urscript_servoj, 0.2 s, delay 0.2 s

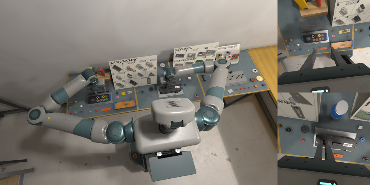R joints 78 41 -103 124 -110 78 -94, 465 -175 94, 0 0 -100, 0 -100 0, 10. L joints 89 73 -87 131 -89 91 -121, 436 372 261, 1 0 -100, 2 -100 0, 62. Torso joints 846. Base. Camera -25 138 1265, 38 -5 -92, -16 -99 -1
servoj([1.3652, 0.7215, -1.7974, 2.1612, -1.9147, 1.3657, -1.6482]) # right
rq_move(236) # right
servoj([1.5562, 1.2791, -1.5224, 2.2921, -1.5575, 1.5924, -2.1087]) # left
rq_move(132) # left
set_torso([0.846])
set_base([0.000, 0.000, 0.0000])

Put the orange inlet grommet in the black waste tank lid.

servoj([1.3564, 0.7215, -1.8016, 2.1593, -1.9243, 1.3606, -1.6471]) # right
rq_move(255) # right
set_base([0.000, 0.000, -0.0003])
